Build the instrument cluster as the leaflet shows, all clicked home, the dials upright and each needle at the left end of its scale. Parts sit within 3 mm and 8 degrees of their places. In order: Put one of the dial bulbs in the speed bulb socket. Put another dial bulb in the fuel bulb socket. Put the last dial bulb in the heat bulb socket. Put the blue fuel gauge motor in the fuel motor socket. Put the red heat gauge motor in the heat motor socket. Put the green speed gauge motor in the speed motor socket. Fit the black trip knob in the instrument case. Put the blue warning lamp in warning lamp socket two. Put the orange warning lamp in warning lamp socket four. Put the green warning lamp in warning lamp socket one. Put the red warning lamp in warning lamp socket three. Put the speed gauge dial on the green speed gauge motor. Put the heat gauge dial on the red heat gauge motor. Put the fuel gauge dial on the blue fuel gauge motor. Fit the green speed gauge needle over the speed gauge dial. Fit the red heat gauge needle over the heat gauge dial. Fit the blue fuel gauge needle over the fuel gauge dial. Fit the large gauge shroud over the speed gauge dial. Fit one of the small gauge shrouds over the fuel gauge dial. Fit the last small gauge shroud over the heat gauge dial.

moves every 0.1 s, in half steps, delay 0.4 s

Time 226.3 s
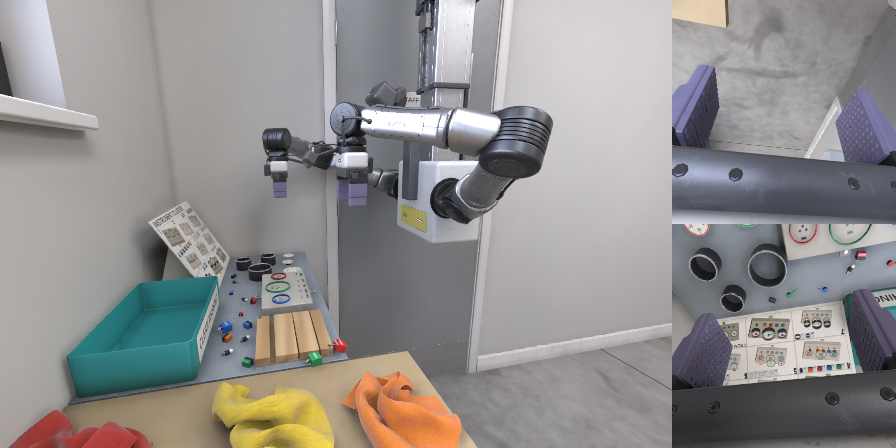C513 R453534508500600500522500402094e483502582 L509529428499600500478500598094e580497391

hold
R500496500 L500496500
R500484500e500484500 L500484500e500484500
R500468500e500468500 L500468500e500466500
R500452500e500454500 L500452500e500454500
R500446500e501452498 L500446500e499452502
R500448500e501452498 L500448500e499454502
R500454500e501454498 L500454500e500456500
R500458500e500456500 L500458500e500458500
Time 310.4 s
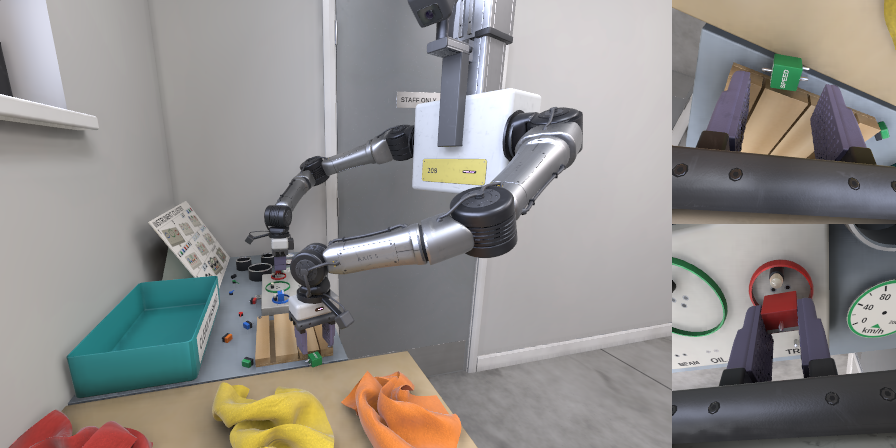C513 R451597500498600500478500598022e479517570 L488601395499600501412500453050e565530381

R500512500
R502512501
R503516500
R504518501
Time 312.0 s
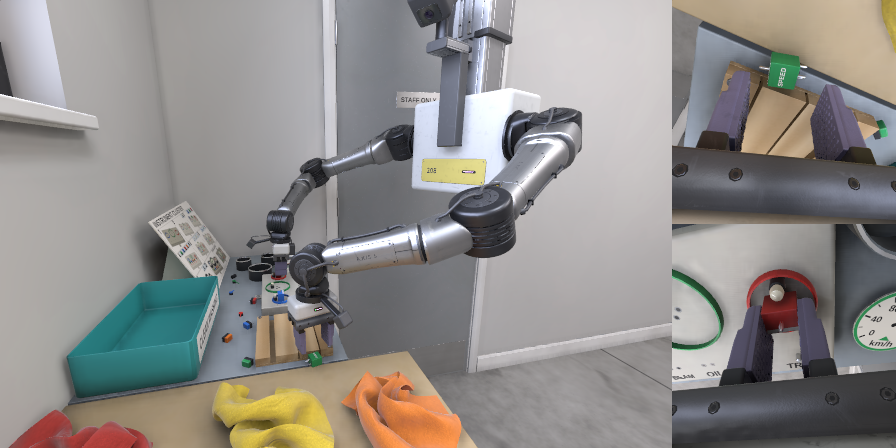C513 R451601499496600499478500598022e479519569 L488601395499600501411500453050e565530381

hold
R503502500503500497500
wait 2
R503502500501500498510 L505510494
L509520486
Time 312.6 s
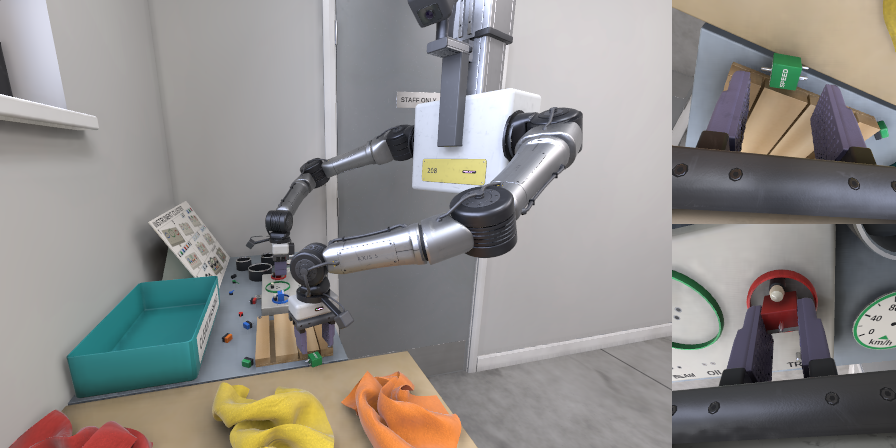C513 R451601499497600499478500598022e479519569 L488600395499600501411500454050e565530381

L510538482498500499500
L507546485
R502500501 L504542493
L501530496500500500497
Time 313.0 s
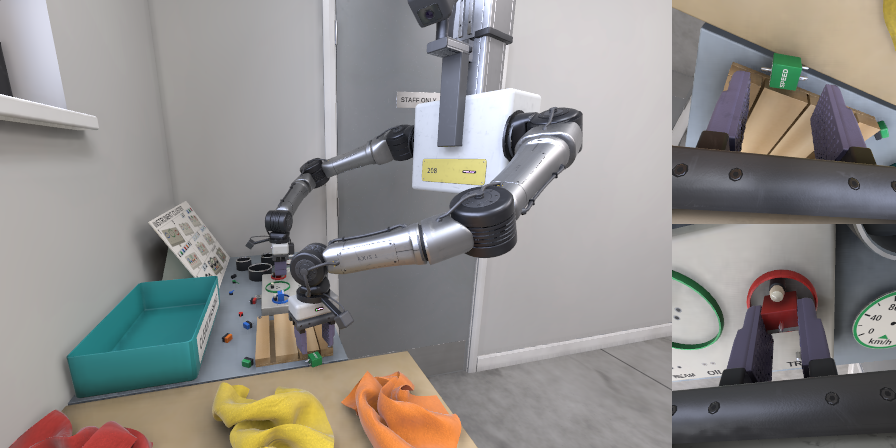C513 R451601499498600499478500598022e479519568 L488601395499600501411500454050e565530381

hold
L500504500
L500500500
L500500500500500500497
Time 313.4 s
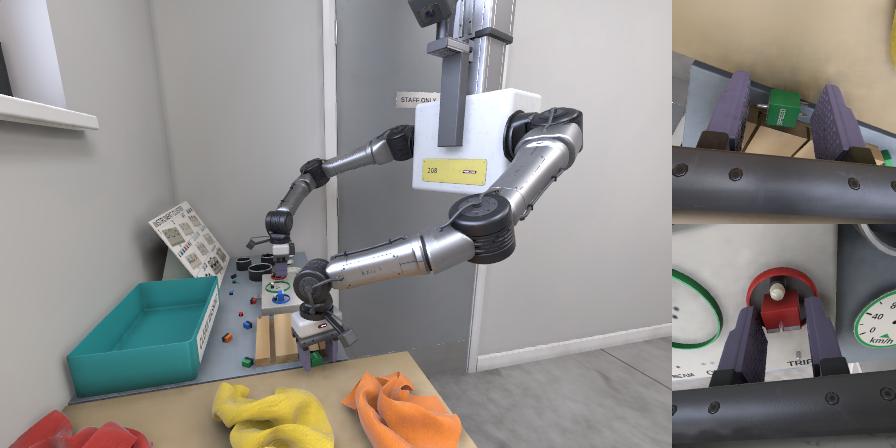C513 R452601500499600500478500598032e479519568 L490610392500600500411500454050e566535384

hold
L500500500500500500497
hold
L500500500500500500497
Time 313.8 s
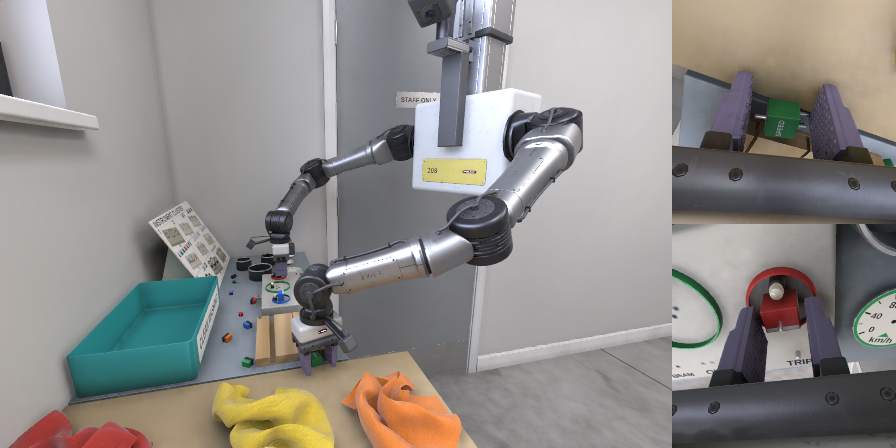C513 R452601499499600500478500598032e479519568 L490611392500600500411500454047e565535385

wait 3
R500486500 L500496500
R497472497 L501492498
R485458490 L508486491
R470456480 L518484481
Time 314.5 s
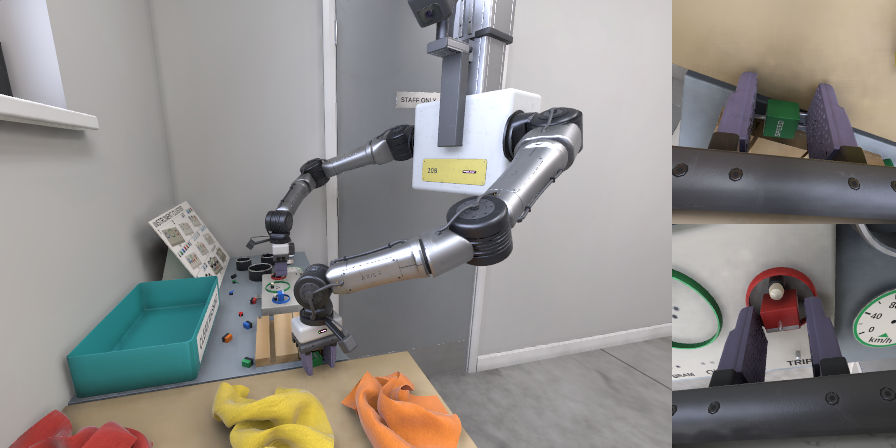C513 R452601499499600500478500598032e479519568 L490611392500600500411500454041e565535385

R440472457 L529490469
R415496436 L533500467
R400512424 L523510475
R401518428 L509514489
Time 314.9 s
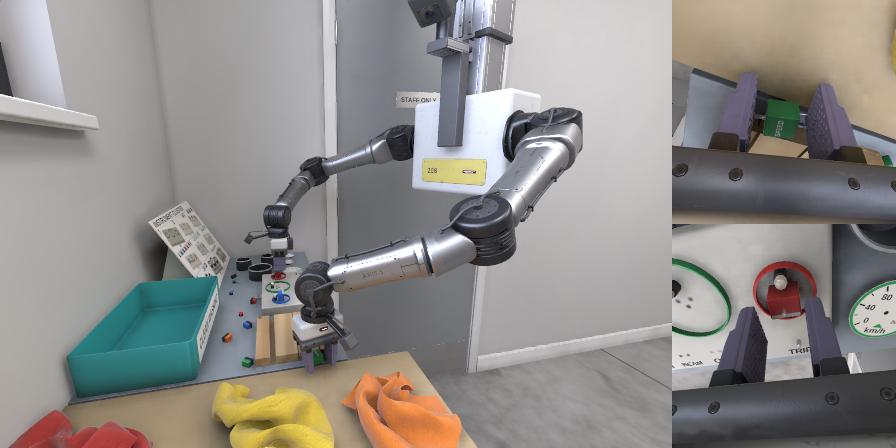C513 R450595498499600500478500598032e478518569 L491609391500600500411500454041e566535383

R421516444 L500514500e497500503
R447510466 L500508503e496498502
R474506484 L502504501
hold
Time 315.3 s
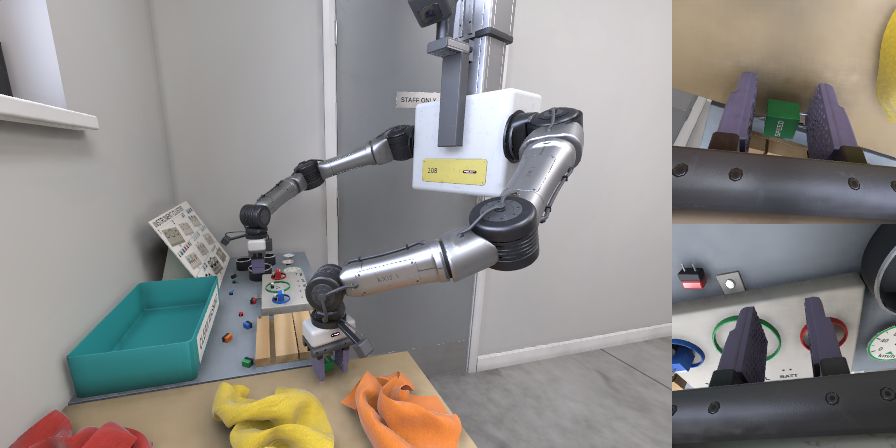C513 R430595483499600500478500598032e473521548 L496610385500600500411500454041e572535377

hold
R500500500
L500500500500500500510
hold
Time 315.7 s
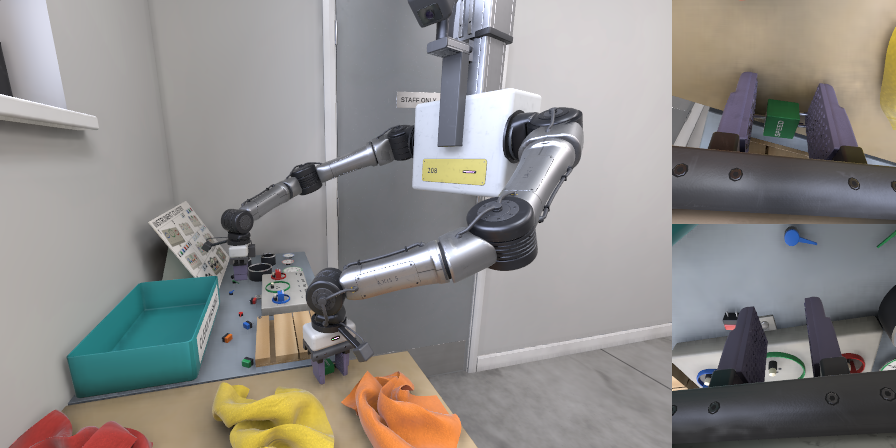C513 R424596479499600500478500598032e472523539 L496611385500600500411500454041e572535377

hold
hold
hold
hold
hold
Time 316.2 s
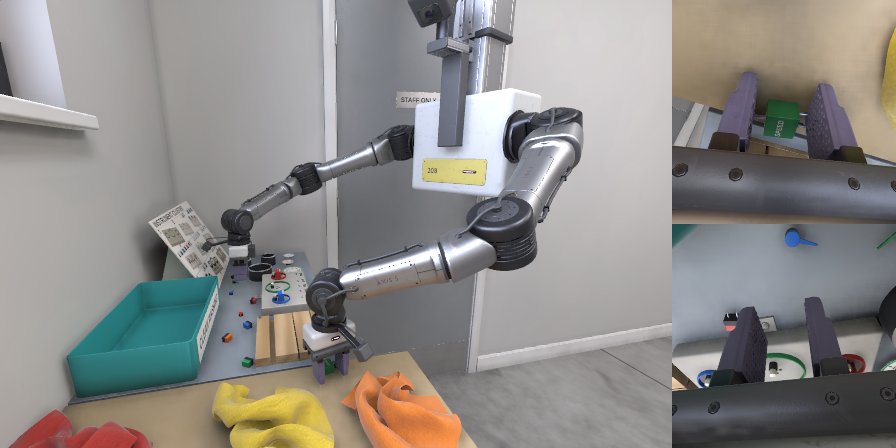C513 R423596479499600500478500598032e472523539 L496611386500600500411500454041e572535378

L500494500
L500486500
L500474500500508500500
L500468500500518500497
L499468502500540500500
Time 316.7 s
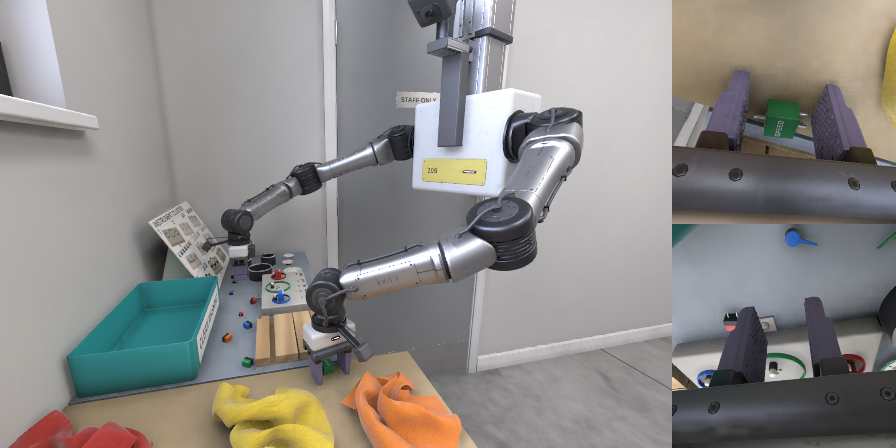C513 R423596479499600500478500598032e472523539 L496611386500600500411500454051e572535377

L496476505500564500500
L496480507500582500500e492480494
L495482509501590498500e490478497
L495484506501594498497e488480498
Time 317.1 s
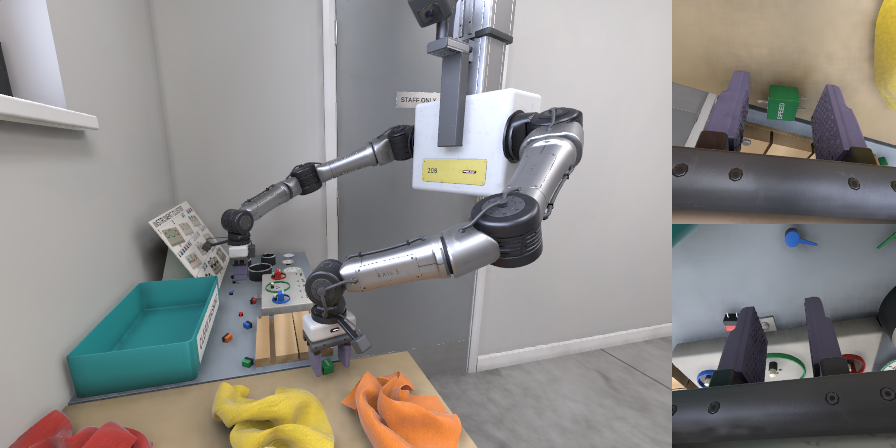C513 R423596479499600500478500598032e472523539 L496605386500600500406500466051e572532375

L494486508500596500500e491484498
L495484506500596500497e491484498
L496486507500592500500e494486498
L495492506500578500497e494490500
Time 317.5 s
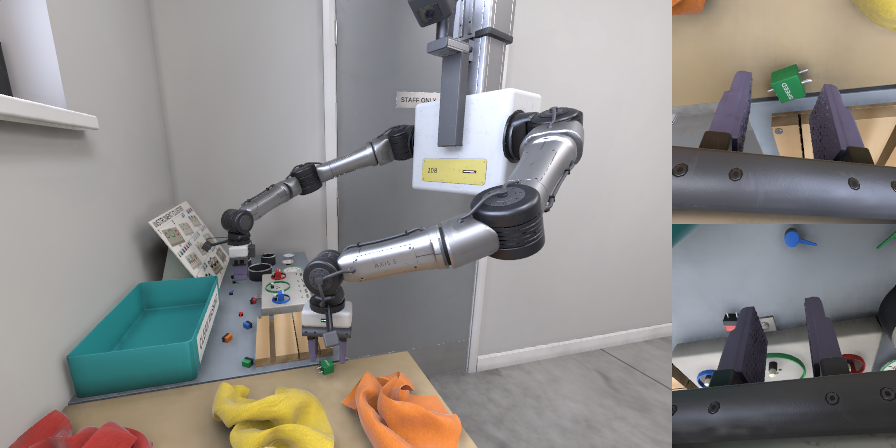C513 R423596479499600500478500598032e472523539 L495601387500600500404500526045e571528374

L496504505501562498500e496496505
L499510504501538498497
L500510500500518500500
L500508500
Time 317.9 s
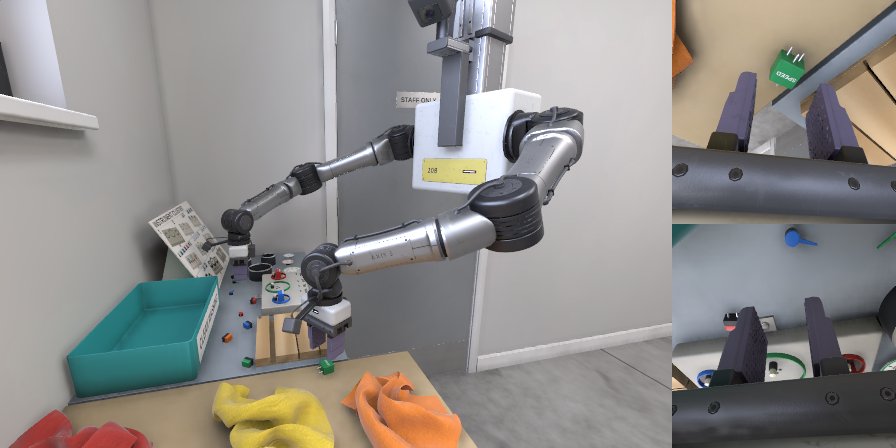C513 R423596479499600500478500598032e472523539 L494598388500600499438500579039e570525373

hold
L500500500500500500500
hold
L498502499500500500497
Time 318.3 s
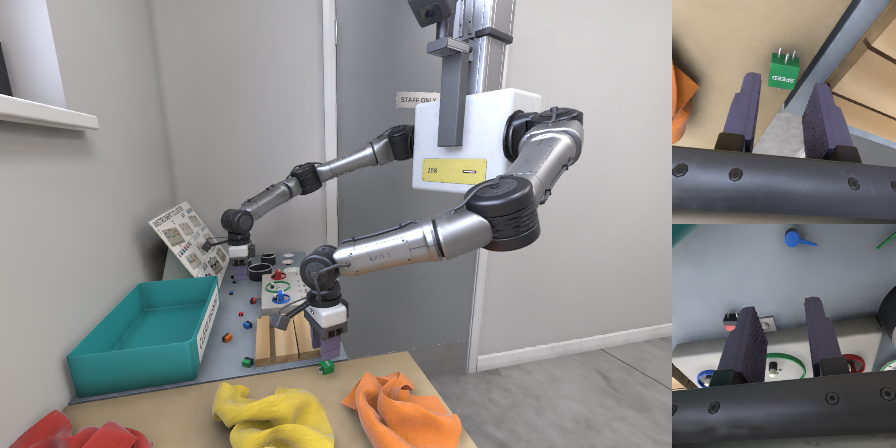C513 R423596479499600500478500598032e472523539 L494600389500600500453500588036e569525374

L493512496
L485526493
L481538492
L481544492
L488538495
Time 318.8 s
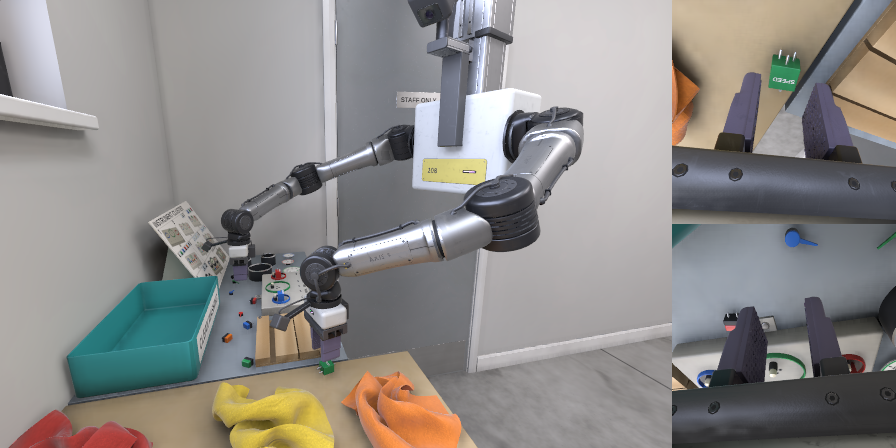C513 R424596479499600500478500598032e472523539 L494600389500600500454500589036e569526374

L497524497500500500468
L500510497
L501504498
hold
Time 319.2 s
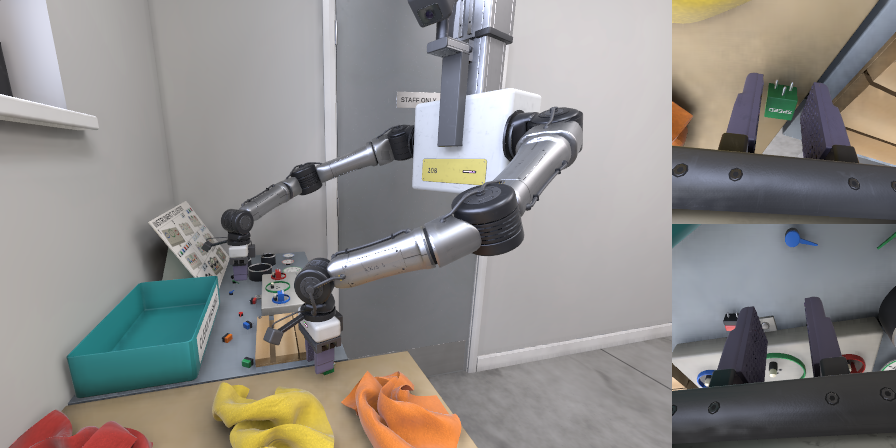C513 R423596479499600500478500598032e472523539 L490607387500600500453500589033e565530381

L502504501
hold
hold
R512492495494510495500 L502494501
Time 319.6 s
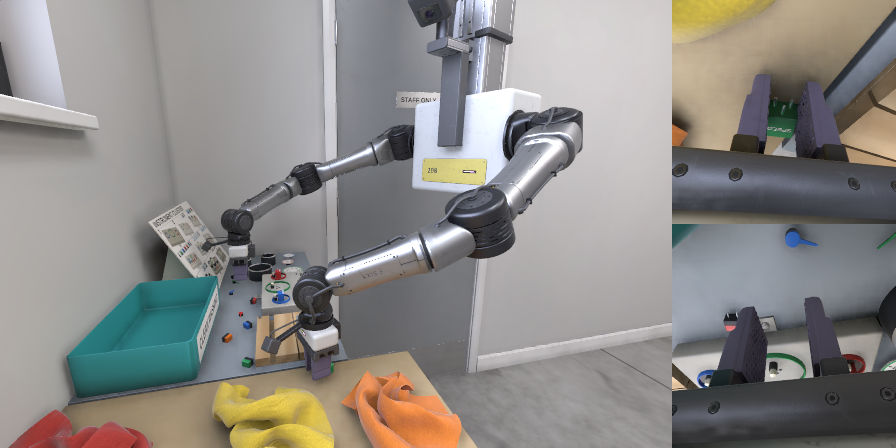C513 R423596479499600500478500598032e472523539 L490610386500600500453500588023e564531383

R529484488488522490500 L502484504502498501500
R555468478478542479500e502492541 L497466516505488504500
R577456471472560468500e506492555 L493456533510474506500
R593444464468572457500e509496560 L483454570521450510500
R599442460470574449500e515500560 L476464600532428511500e507504495
R602440460474572441500 L471470622542412509500e508520506
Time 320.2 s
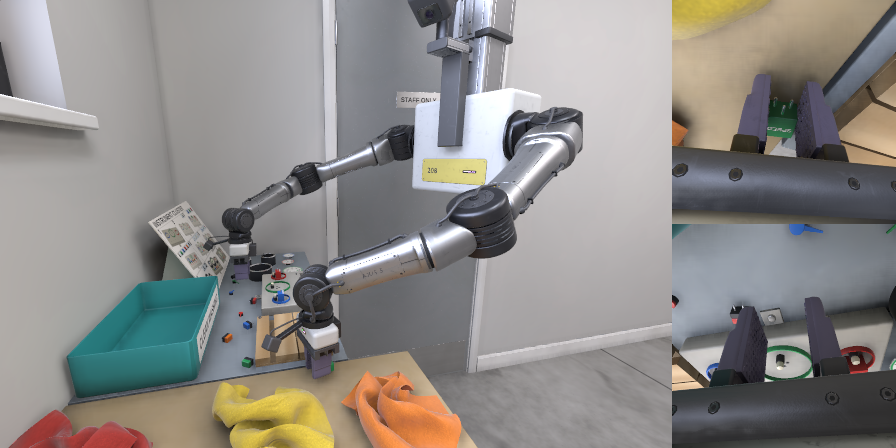C513 R426594477502600496485504599032e472523541 L490609387500600500453500588023e565531382

R600438459477570437500 L470470629549408507500e505528512
R594444459482562438500 L469470630554408501500
R583458463487550444500 L470470629558410494500
R561480468491532461500 L471470627562414489500
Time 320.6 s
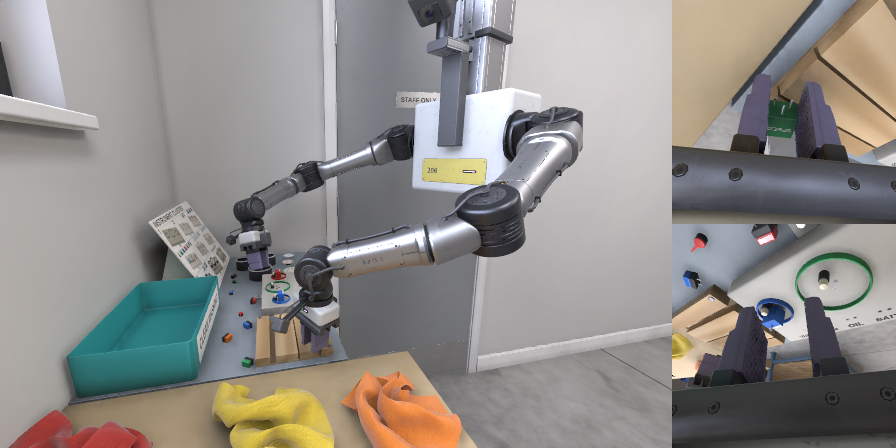C513 R444584471521593471534521592032e474522553 L487601399491599512428485568023e567529379

R539500473495516478500 L470468626563418485500
R521510478498506490500 L470468616561428481500e497538544
R510512488 L473468600554444483500
R502508494 L480474567536466488500
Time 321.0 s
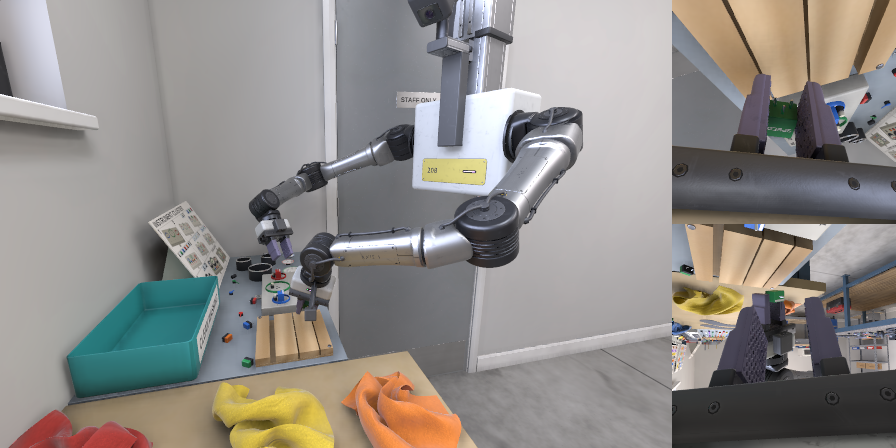C513 R464573462539574446578505563032e478524561 L479593429472588539404472494023e568539385

L489482538518484494500
L494490513504494498500
hold
L500500500500500500500
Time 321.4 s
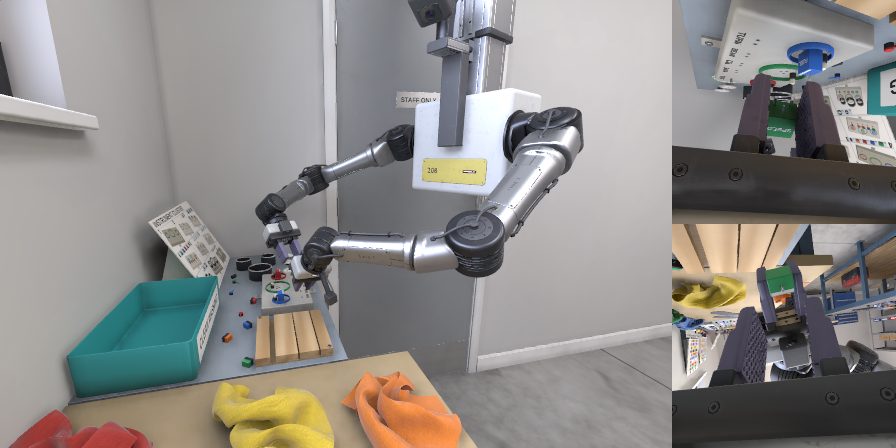C513 R468574459542571443581500559032e478526560 L473587451459572556417496445023e567545394

hold
R503502500
R508512494
R515524489
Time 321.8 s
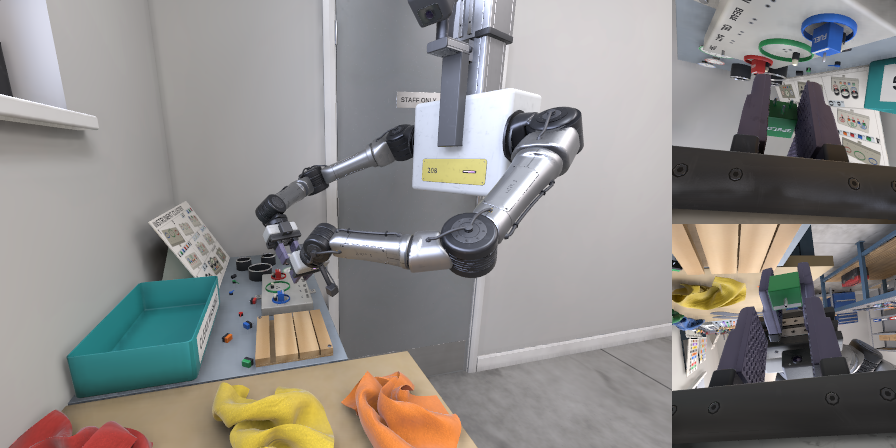C513 R468575458542571443581500559032e478526560 L472585454458570557419500441023e566545395

R516524487
R512516489500500500467
hold
R500502497
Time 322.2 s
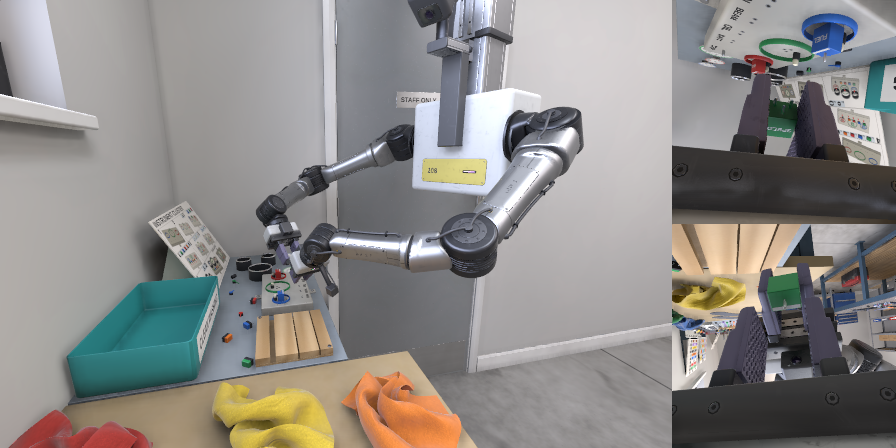C513 R469576458542571443581500559032e478527560 L472585454458570557419500441023e566545395

hold
hold
hold
hold
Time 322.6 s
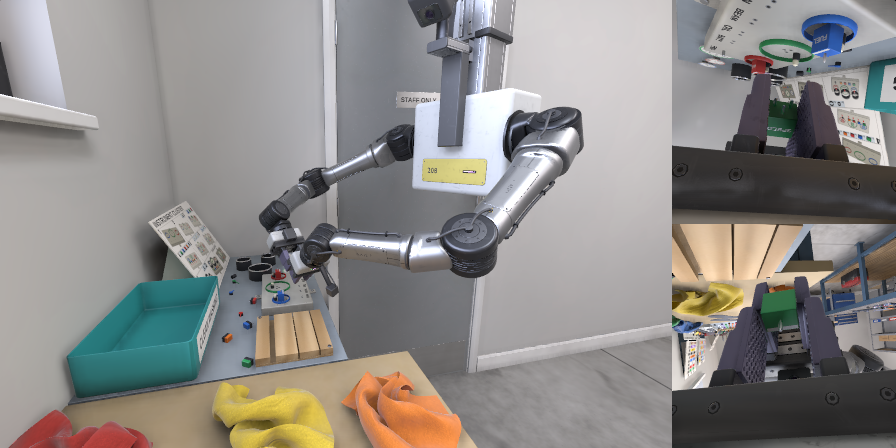C513 R471579456542571443580500559032e478529558 L472585454458570557419500441023e566545395

hold
L500500500500500500510
hold
hold
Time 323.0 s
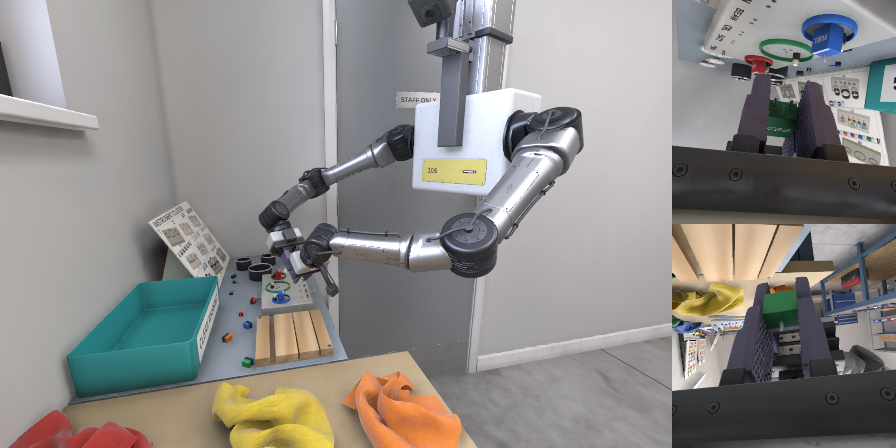C513 R471579456542571443580500559022e478529558 L472585454458570557419500441023e566545395

hold
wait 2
R497502503500496506500 L501500496
R494506510503490513500 L506498490
R485514521505476528500 L514494480
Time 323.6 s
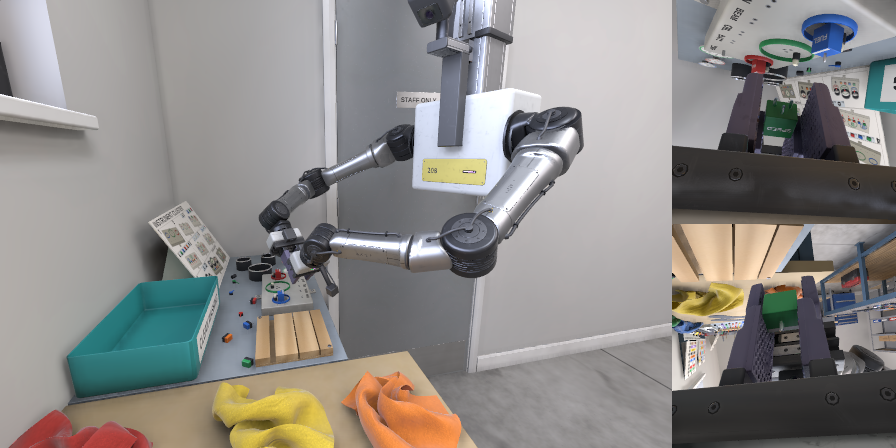C513 R471579456542571443580500559022e478529558 L472585454458570557419500441033e566545395

R474520533511458546500e488476498 L522492471
R465526544515444557500e485470496 L522490471
R460528550519434561500 L515492476
R459530555524428559500 L509494486
R459528555527424554500
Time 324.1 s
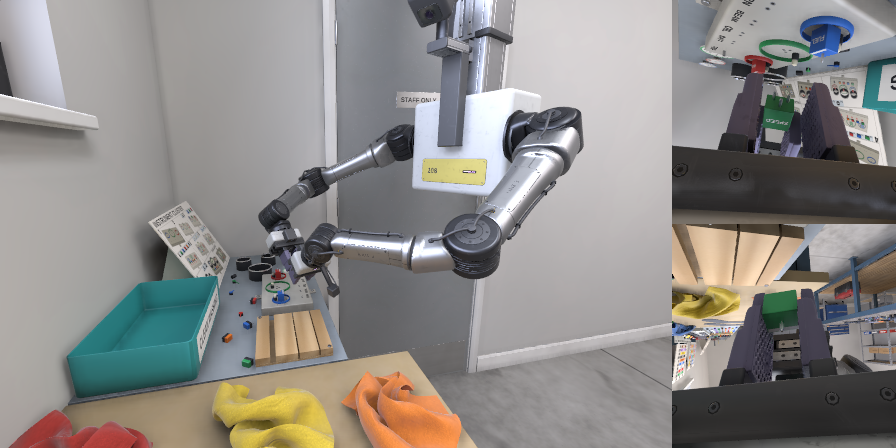C513 R469581459538577449572509569022e477527557 L474584451458570557419500441033e569546391

R462528552531428544500 L501500498
R465528544530434536500
R474528533525450526500
R486530520517470514500
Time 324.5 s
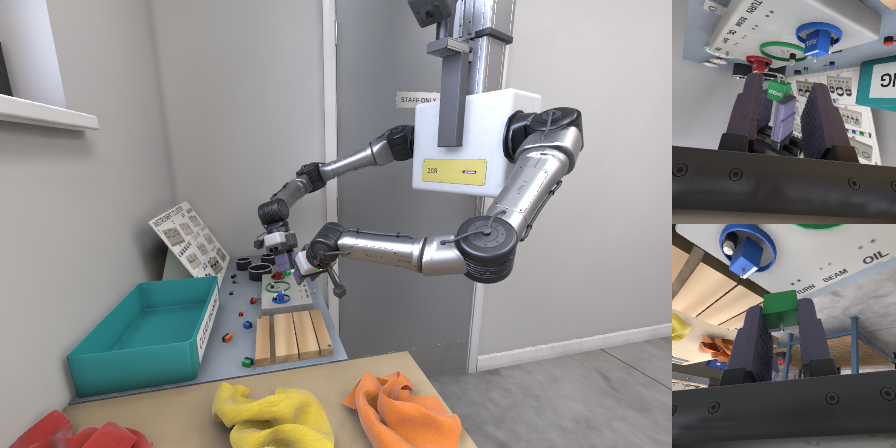C513 R462586468522593472532520592022e475523556 L477583447458570557419500441033e571546388

R495526509508486506500
R499520504
R499510502
hold
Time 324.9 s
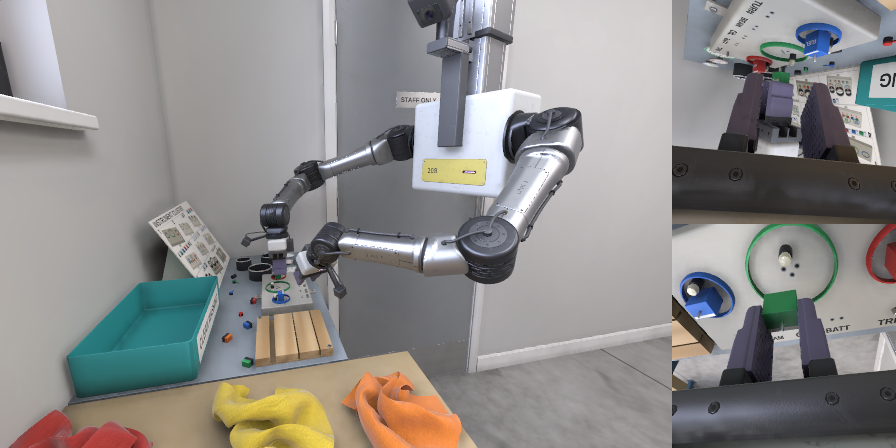C513 R455593477502600498481502598022e474521553 L477583447458570557419500441033e571546388

hold
hold
R501502498
R503506497
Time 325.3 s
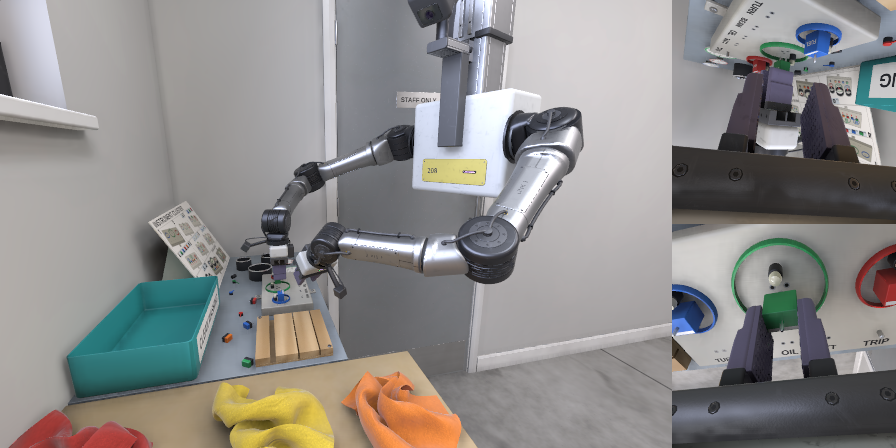C513 R454596478500600500478500597022e474522552 L477583447458570557419500441033e571546388

R503508497
R501510498
R500510500
R500512500
R501514498
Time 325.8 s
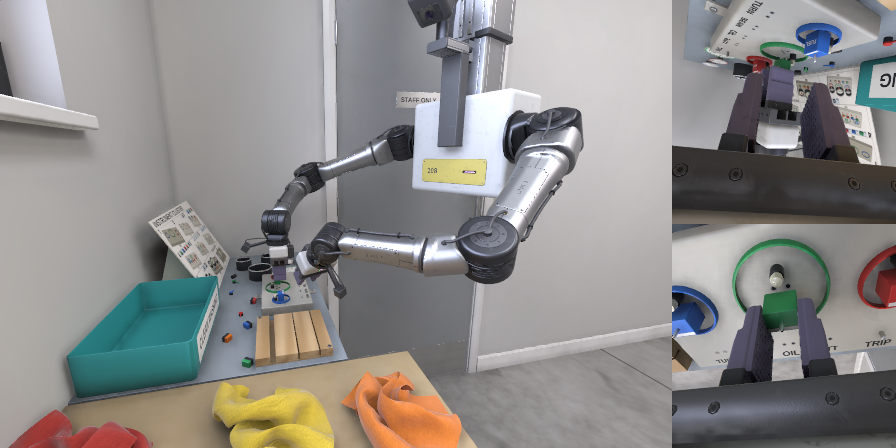C513 R455597478500600500478500598022e474523552 L477583447458570557419500441033e571546388

R503516500
R504518501
R506522502
R507526501
